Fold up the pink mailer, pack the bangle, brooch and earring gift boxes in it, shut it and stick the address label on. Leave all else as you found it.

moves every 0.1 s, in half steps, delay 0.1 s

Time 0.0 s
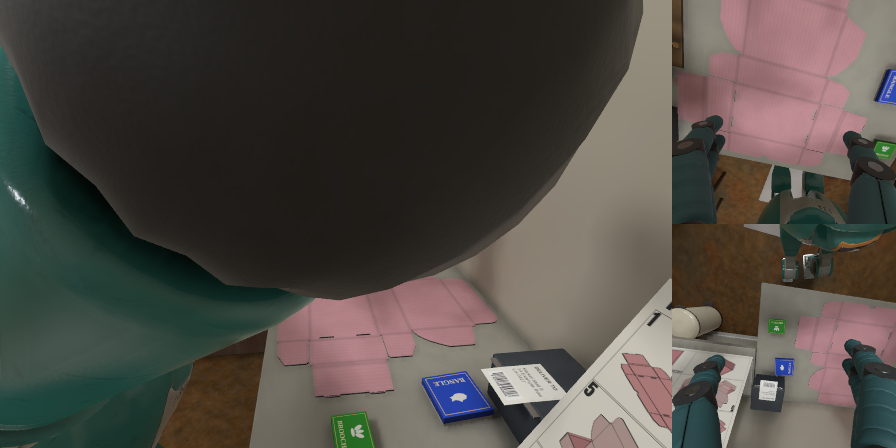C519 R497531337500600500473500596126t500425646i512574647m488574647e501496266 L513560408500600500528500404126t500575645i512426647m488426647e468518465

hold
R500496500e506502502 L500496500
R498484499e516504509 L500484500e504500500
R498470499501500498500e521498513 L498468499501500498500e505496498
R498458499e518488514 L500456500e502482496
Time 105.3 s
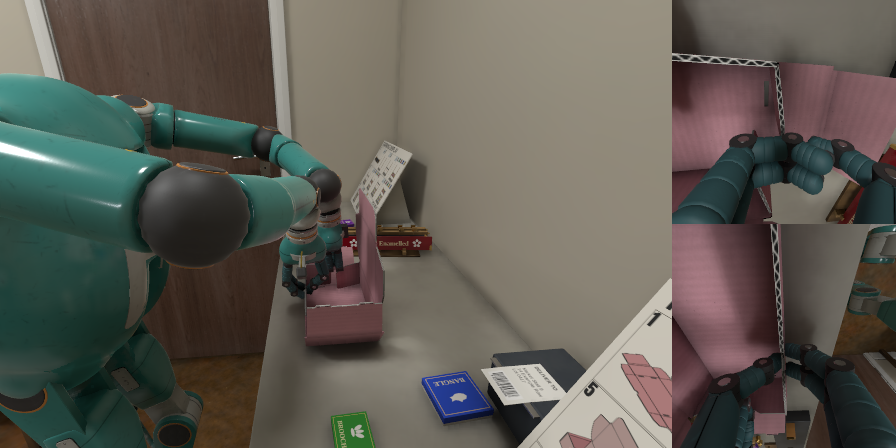C519 R482593412497595531400500490000t500493644i512506646m488506645e470522322 L499597438508598518490483598000t500531629i512522595m488521602e455525489

L500510506503500484500m500496501
L502508504503500482500
L502508504503500486500m500501497
L500508504m500501498
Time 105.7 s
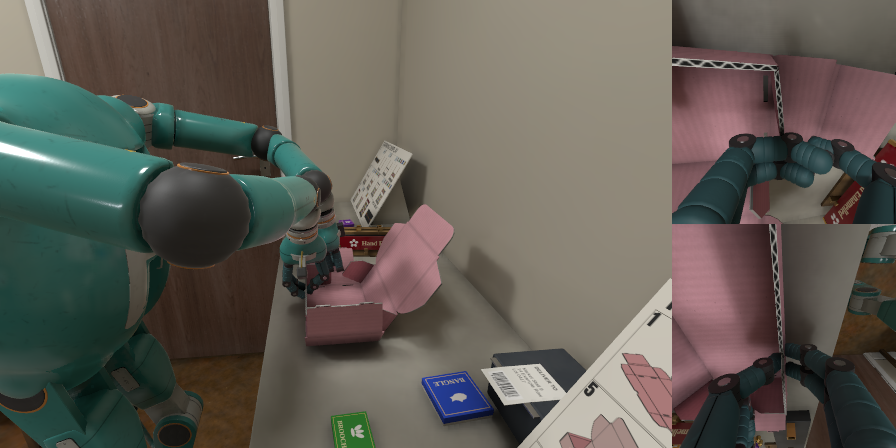C519 R483593412497595531400500490000t500493644i512506646m488506645e470522322 L500596438519596519488483598000t500531629i512522596m488516605e454524491

hold
hold
hold
hold
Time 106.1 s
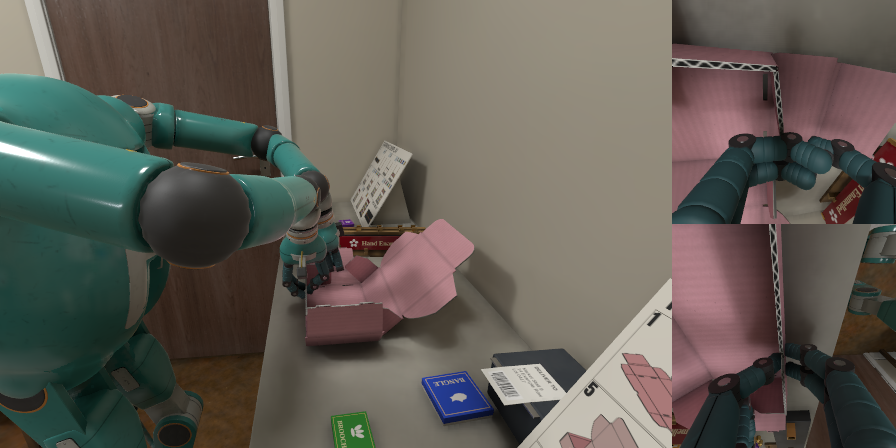C519 R483593412497595531400500490000t500493644i512506646m488506645e470522322 L500596438521596519488483598000t500531629i512522596m488517603e454524491

hold
hold
R504516504
L500506502
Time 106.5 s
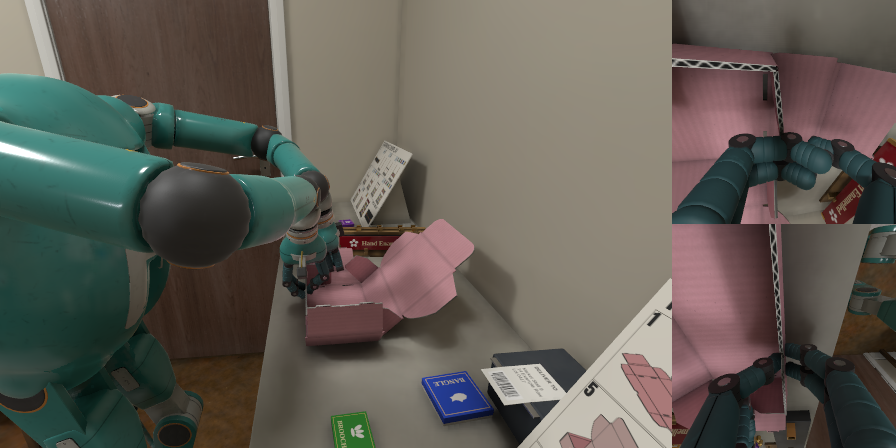C519 R483593412497595531400500490000t500493644i512506646m488506645e470522322 L500596438521596519488483598000t500531629i512522596m488517603e454524491

R502520502 L502488502
R502522502 L510468502
Rt500527483i500478488m500480489 L534450504500498506500
L558446505499498512500
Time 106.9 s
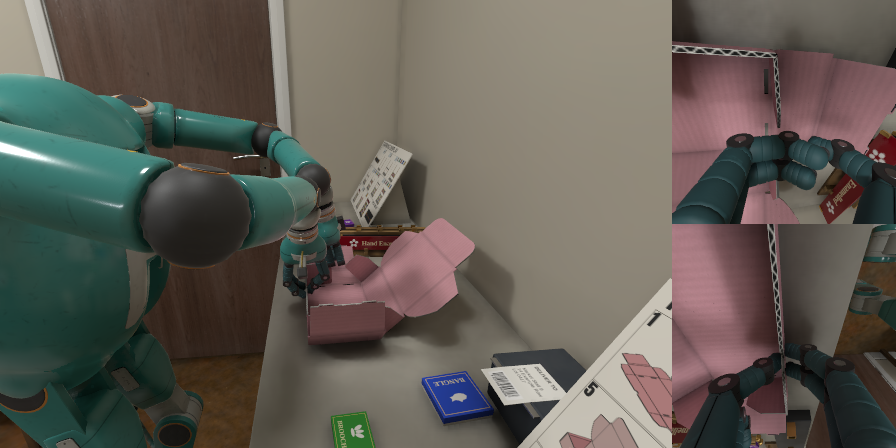C519 R483593412497595531400501490000t500493644i512506646m488506645e470522322 L501591439520596519488483598000t500531629i512521599m488517603e454522492

L574458504500500510500
L582478506500500506500e520480451
R502522500498500500500 L582502508
L572522507500500496500
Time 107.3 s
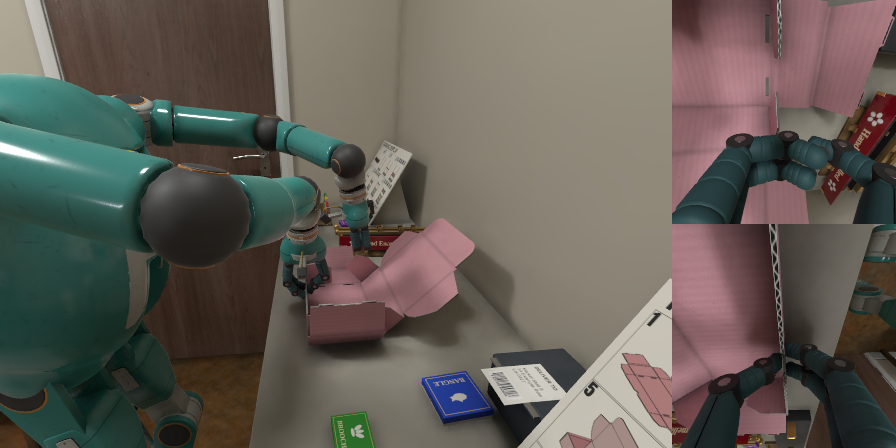C519 R483593412498595531401501490000t500493644i512506646m488506645e470522323 L518583440514597519488482598000t500531629i512520599m488517603e458517483

L542538504
L514542503
L498536502
L490526500
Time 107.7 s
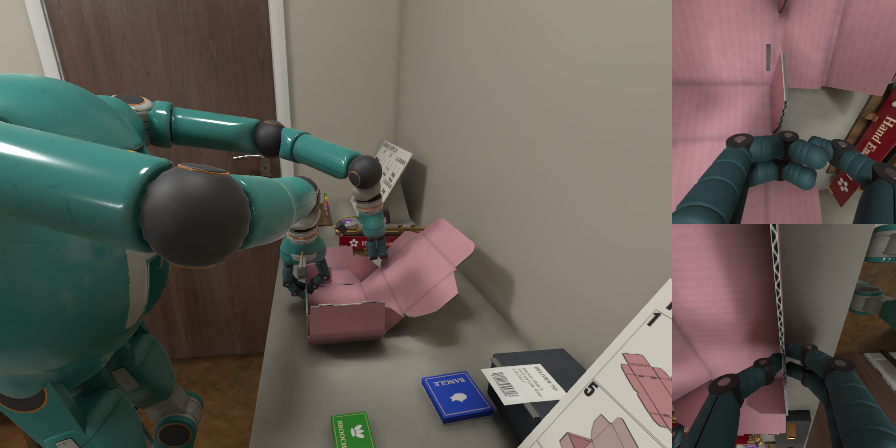C519 R483593412498595531401501490000t500493644i512507646m488507645e470522323 L525591440515597519488483598000t500531629i512520599m488517603e460520476

L480512499
L468506498i500499500
L462504498i500499501
L462506498
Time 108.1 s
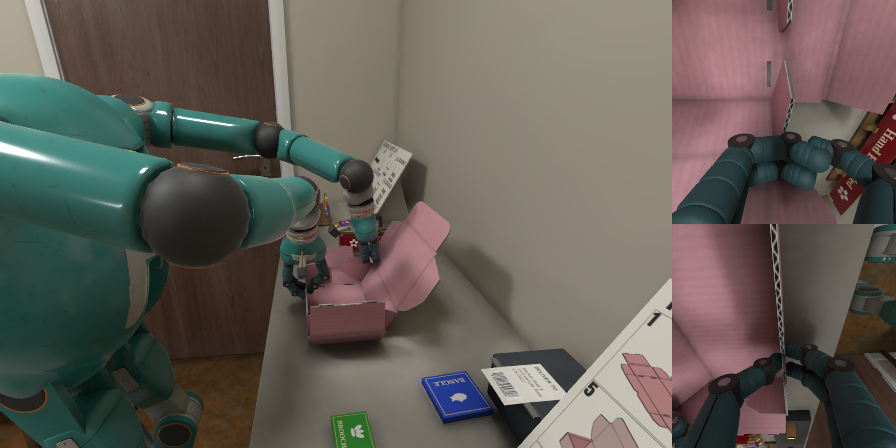C519 R483593412498595531401501490000t500493644i512507646m488507645e470522323 L520592440516597519488483598000t500531629i512521596m488517603e459521479

L464510498i500500501m500501499
L466512498m500501497
L468514500m500502496
L472516501m500502495
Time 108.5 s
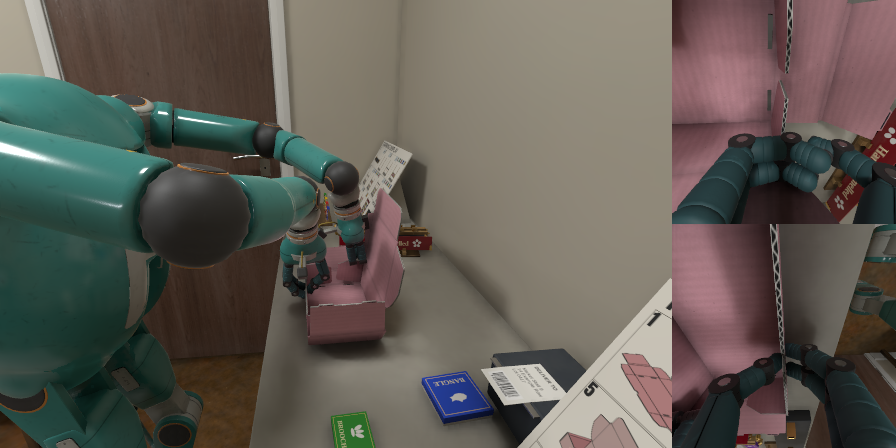C519 R483593412498595531401501490000t500493644i512507646m488507645e470522323 L512593439516597519488483598000t500531629i512521596m488518601e457522484

L476518499e498502510
L480518499
L488514501m500501498
Li500499502m500501498
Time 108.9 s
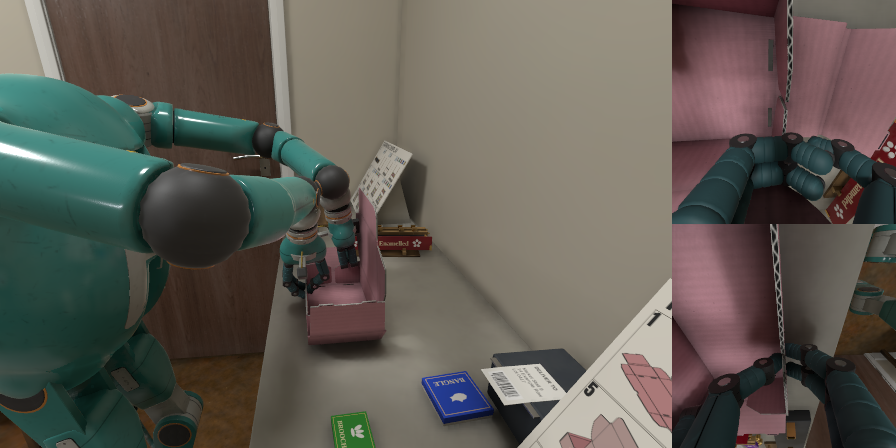C519 R483593412498595531401501490000t500493644i512507646m488507645e470522323 L507594438516597519488483598000t500531629i512522595m488520595e456522486

Li500499501
L500510504
Li500499502m500500501
R504520500 L504510510
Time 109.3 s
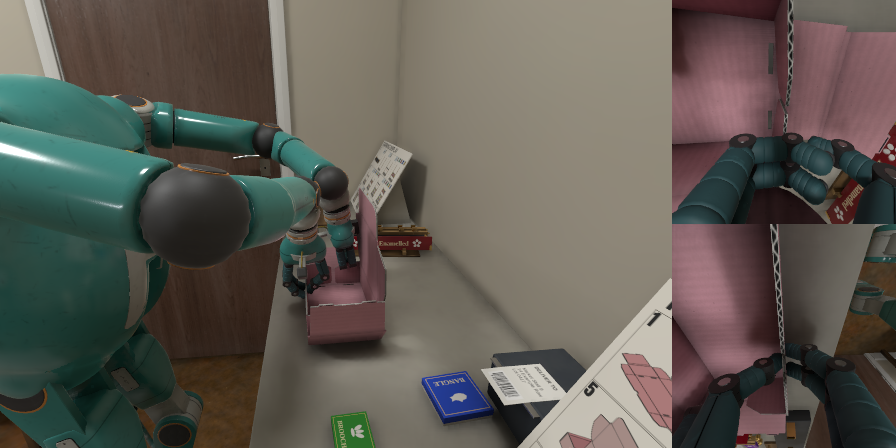C519 R483593412498595531401501490000t500493644i512507646m488507645e470522323 L507595438516597519488483598000t500531629i512522594m488521593e456523487

R504520502 L505510514500498502500
R506520504 L501512512
R508518506 L494514506500498504500
L486514503500500506500
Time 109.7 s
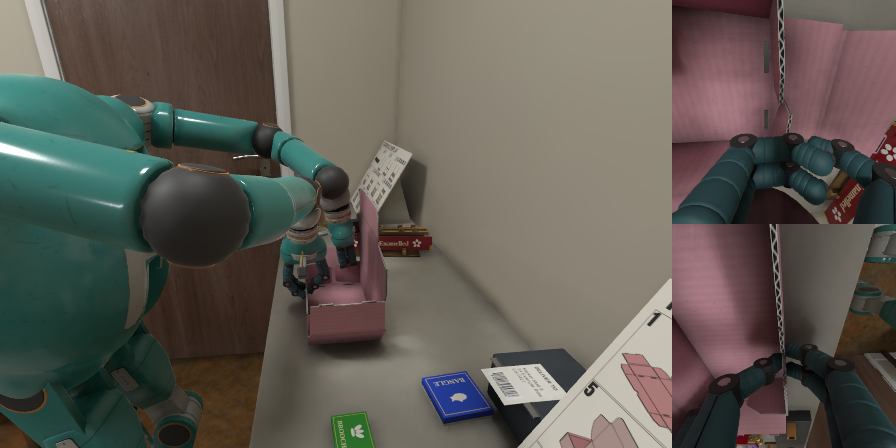C519 R483593412498595531401501490000t500493644i512507646m488507645e470522323 L507595439515597519487483598000t500531629i512522594m488521593e456523488

L480514503500500508500
L474514501499500512500
L470516501499500518500
L470518501499500520500
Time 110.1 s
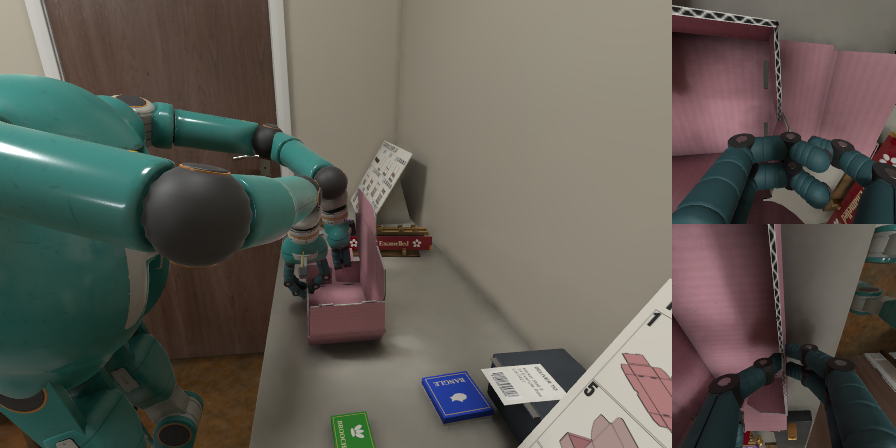C519 R483593412497595531401501490000t500493644i512507646m488507645e470522323 L503596439509598518488483598000t500531629i512521597m488523591e456523488

L474520501499500520500
L482518499499500520500
L484520499499500522500
L486520499499500522500i500498505m500499502
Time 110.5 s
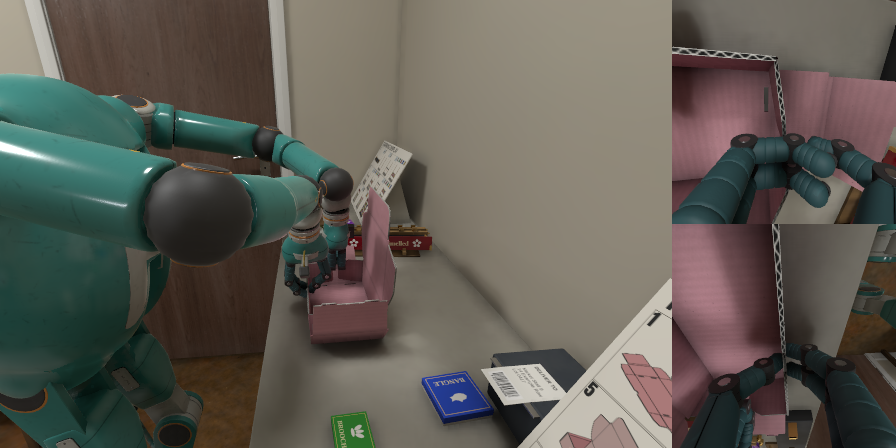C519 R484593413498595531401501490000t500493644i512507646m488507645e470522323 L499597439495598517490483598000t500531629i512523592m488522592e456524487

L490518500499500520500
L492518500
hold
L494516500500502502500
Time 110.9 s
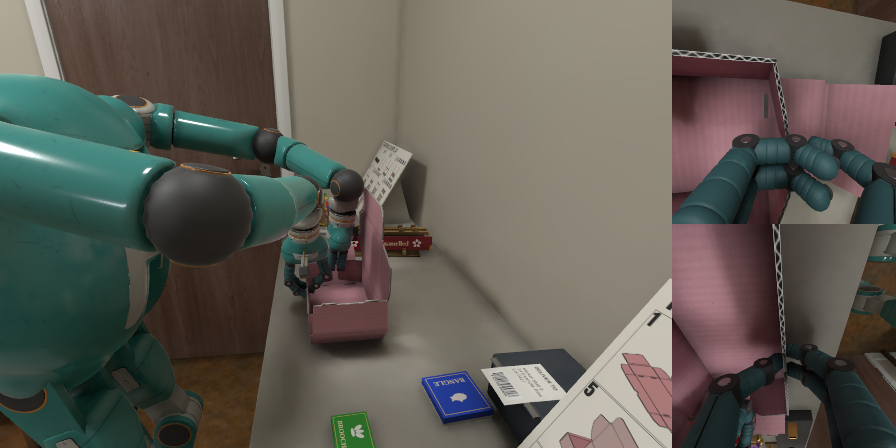C519 R484593413498595531401501490000t500493644i512507646m488507645e470522323 L498597439485598516492483598000t500531629i512524591m488523590e457525483

hold
hold
Rt500520489i500483492m500484493 L494518500
R502516502t500507497i500494498m500494498 L496518502
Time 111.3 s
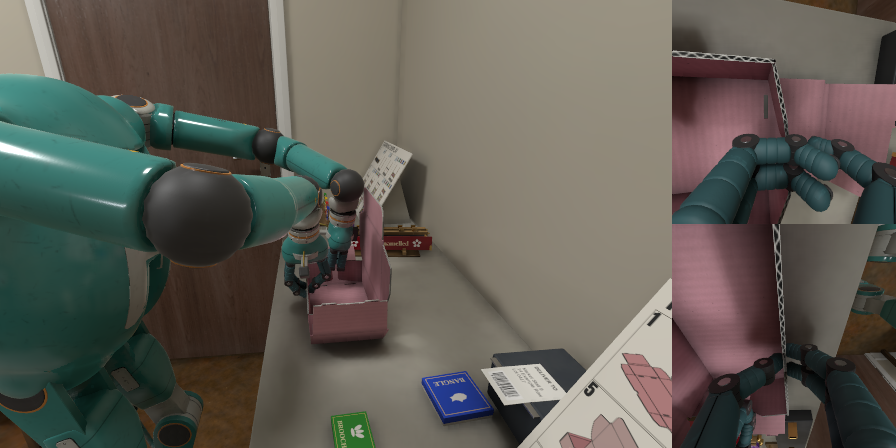C519 R484593413498595531401501490000t500493644i512507646m488507645e470522323 L498597439485598516493483598000t500531629i512524591m488523590e457525483

R510506504t500499500i500501500m500501500 L498520504
R518496507500498502500t500498500i500502500m500502500 L498520504500498502500
R518496507500498500500t500497500i500502500m500503500
R510494504t500496500i500502499m500503499
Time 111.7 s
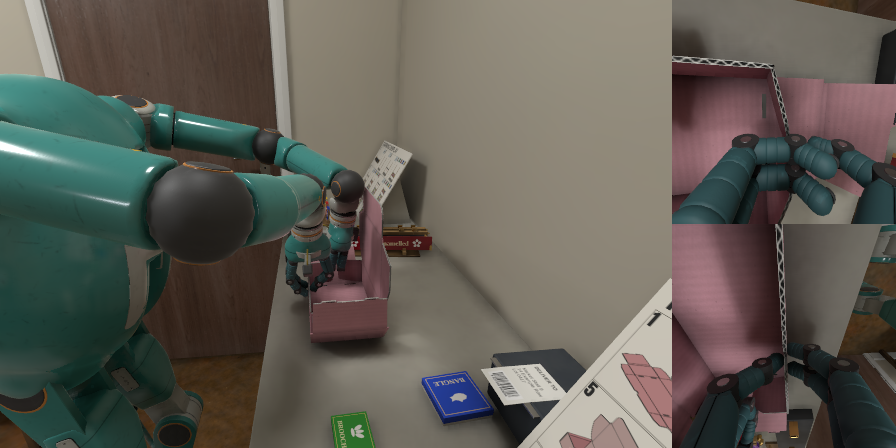C519 R485592414496595531401500489002t500492644i512511647m488511646e470522324 L498598440485598516492483598000t500531629i512523592m488523588e457526483

R506478498t500487501i500511499m500511500
R506458490500502500500t500484501i500516499m500517500e501468488
R509442478500512504500t500486501i500516500m500514501e499460476
R511436473502522506500i500508501m500507501e496462468
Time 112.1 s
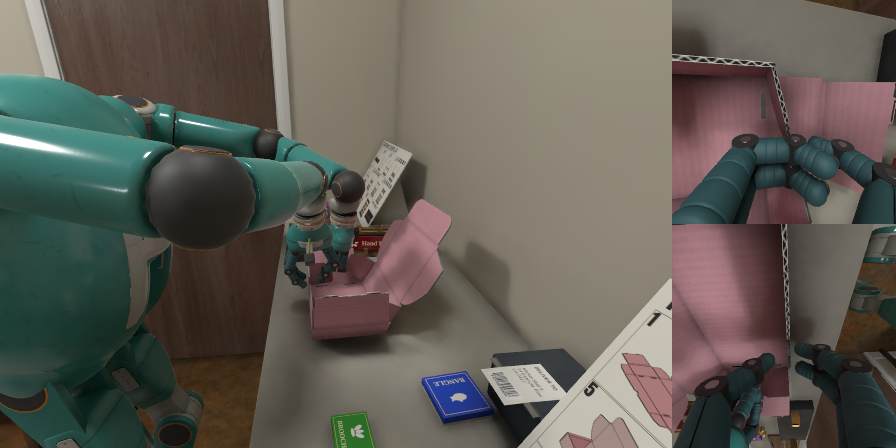C519 R486585412498595531400501490027t500479645i512522646m488523646e471518323 L498598440485598516492483598000t500531629i512523592m488522593e457526483

R513452471502528508500i500501500
R517470471502532510500t500498500m500499500
R517484473501534512500
R519486473504534510500i500499500
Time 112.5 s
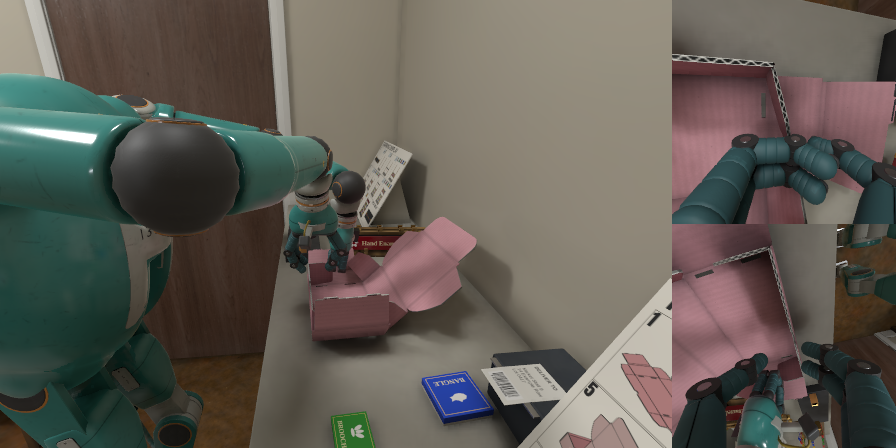C519 R490575406499595532401494513036t500473645i512527646m488526647e469512317 L498598440484598516492483598000t500531629i512523592m488521594e457526483

R519488473504536510500
R519488473502536510500
R519488473502534510500
R519486473502534510500
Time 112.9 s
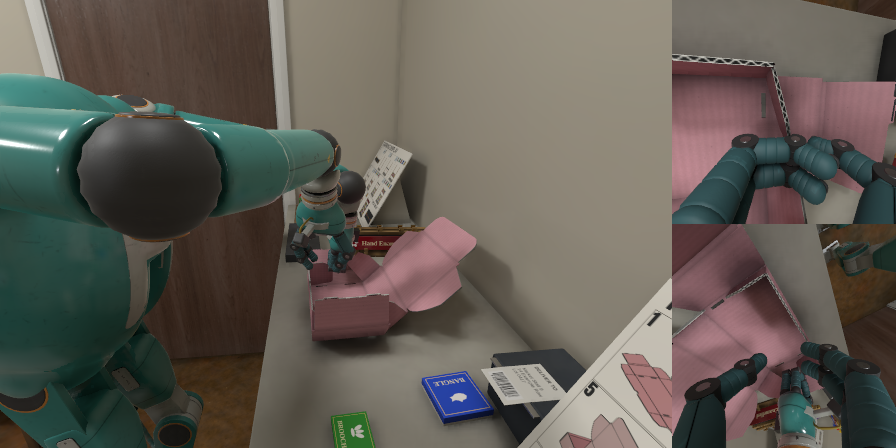C519 R494572400501594534409487538036t500473645i512526646m488526646e468511311 L498598440484597516492483598000t500531629i512523592m488521594e457526483

R519488473502534510500
R519488473502534510500
R519488473502536510500e491486480
R519486475504536510500e491484482
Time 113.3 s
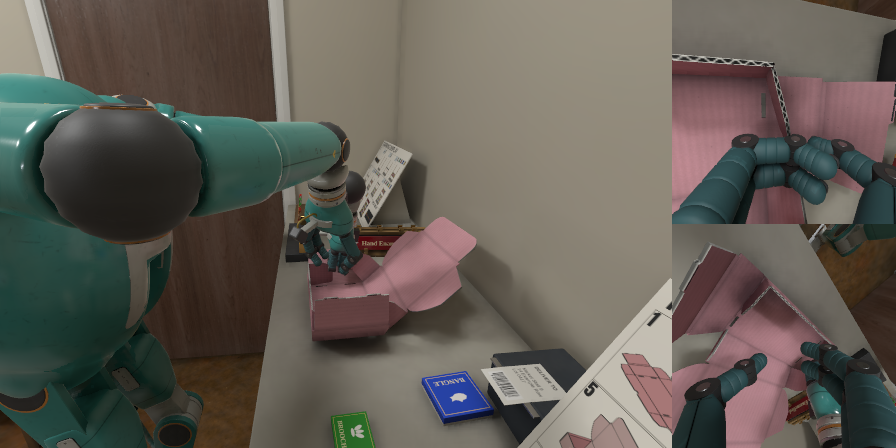C519 R498569394502594535423479560036t500473645i512526646m488526646e466509306 L498598440484597516492483598000t500531629i512523592m488521594e457526483

R519486475504534510500
R519488473502534510500
R519488473502534510500
R519486473502534508500
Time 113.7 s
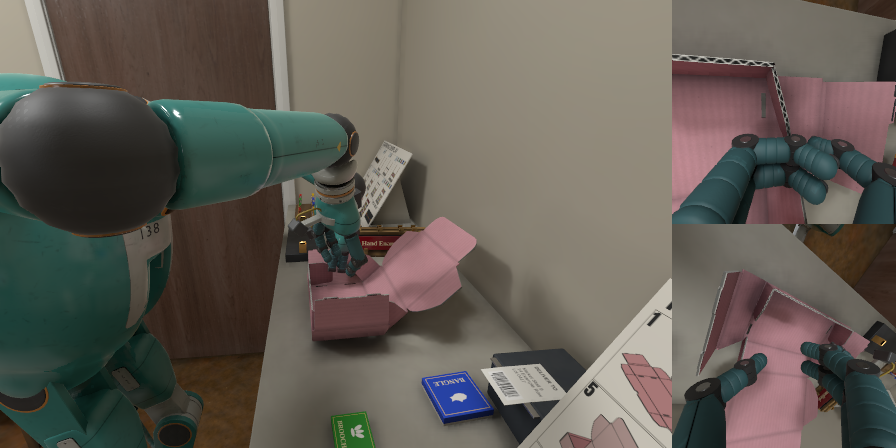C519 R502565388505593536443473578036t500473645i512526646m488526646e464506302 L498598440484597516492483598000t500531629i512523592m488521594e457526483

R519486473502534508500
R519486471504534510500
R520488465506534510500
R520492455510532510500
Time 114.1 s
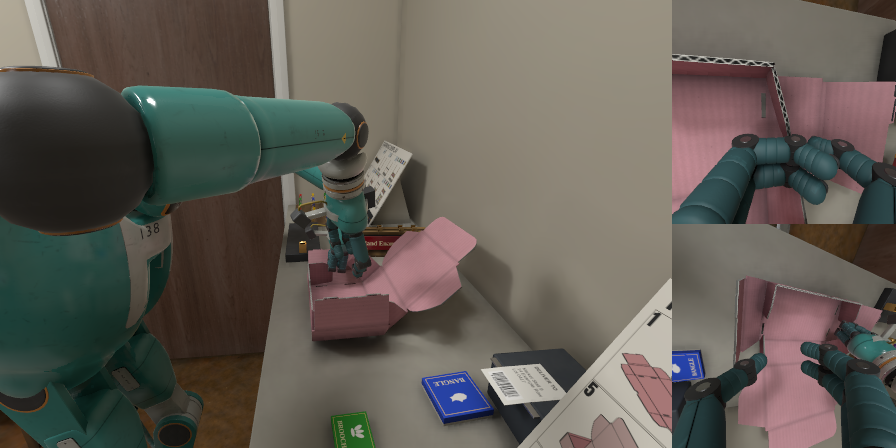C519 R507562382508593536467468589036t500473645i512526646m488526646e462505299 L498598440484597516492483598000t500531629i512523592m488521594e457526483

R519502439519522511500
R516512427528512509500
R512528426532502508500e453530442
R507540436536496506500
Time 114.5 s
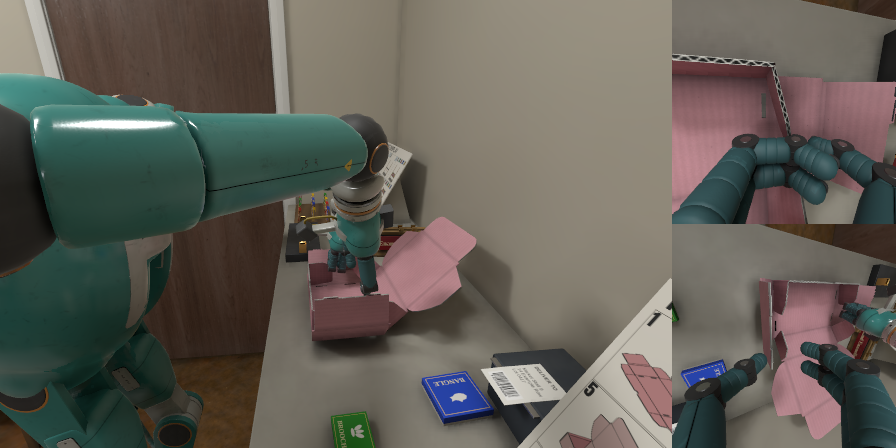C519 R510563368507587550483452586036t500473645i512526646m488526646e454507289 L498598440484597516492483598000t500531629i512523591m488521594e457526483

R504558456536496504500
R503568472534496502500
R503564486528496501500
R502546494520496501500
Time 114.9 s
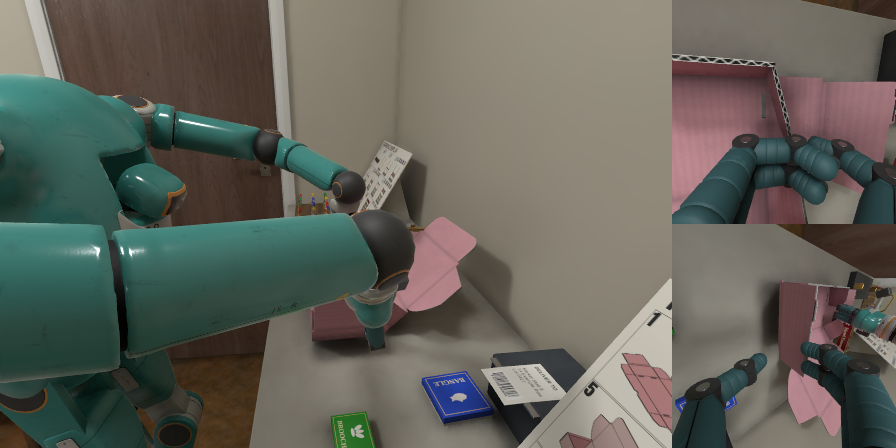C519 R511575360503571570483431571036t500473645i512526646m488526646e447519281 L498598440484597516492483598000t500531629i512523591m488521594e457526483

R500524500510498500500
R500508500
hold
hold
